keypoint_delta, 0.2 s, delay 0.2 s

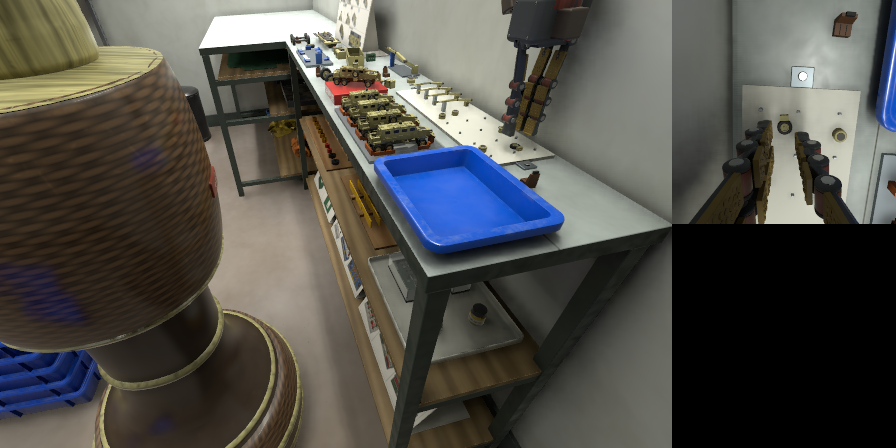R 300 223 539, 1 100 -4, -95 0 -32, 21. Base. Camera 1052, -2 62 78, 100 4 0

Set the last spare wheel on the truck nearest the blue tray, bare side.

R500520501 B500500500
